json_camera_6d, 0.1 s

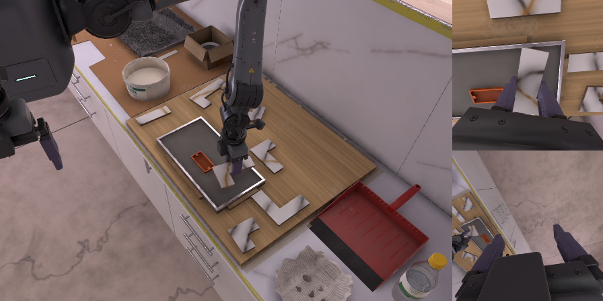R -334 31 622, 0 66 75, -92 30 -26, 94. L 22 46 1139, 0 65 76, 37 70 -61, 39. Base. Camera 975, 0 -66 -76
{"right": {"position": [-0.334, 0.031, 0.622], "rotation": [0.401, 0.691, -0.601, -0.916, 0.302, -0.263], "gripper": 0.094}, "left": {"position": [0.022, 0.046, 1.139], "rotation": [0.930, -0.278, 0.243, 0.369, 0.705, -0.606], "gripper": 0.039}, "base": [0.000, 0.000, 0.000]}

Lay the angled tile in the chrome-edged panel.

{"right": {"position": [-0.334, 0.031, 0.622], "rotation": [0.401, 0.691, -0.601, -0.916, 0.303, -0.263], "gripper": 0.094}, "left": {"position": [-0.007, 0.068, 1.132], "rotation": [0.828, -0.423, 0.369, 0.561, 0.628, -0.539], "gripper": 0.029}, "base": [0.000, 0.000, 0.000]}
